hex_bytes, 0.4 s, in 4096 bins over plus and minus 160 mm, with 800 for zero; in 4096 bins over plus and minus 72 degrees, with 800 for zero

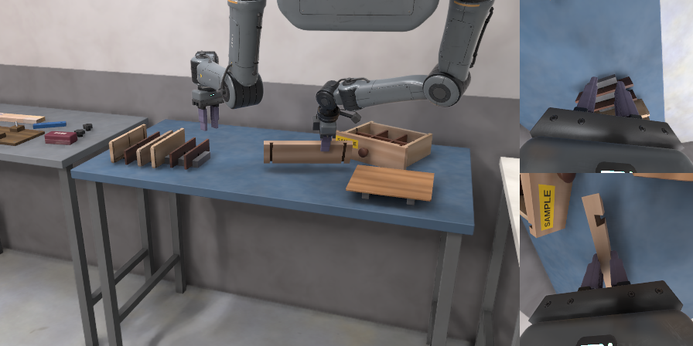R 210 560 1657, 0 91 42, -1 42 -91, 18. L -171 503 1699, 0 100 0, -77 0 -64, 33. Base. Camera 654, 0 37 93, 100 1 0

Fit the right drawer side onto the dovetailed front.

84284E80668C8538FAFFF631A0186F7FB7FA9D2A5D800800800
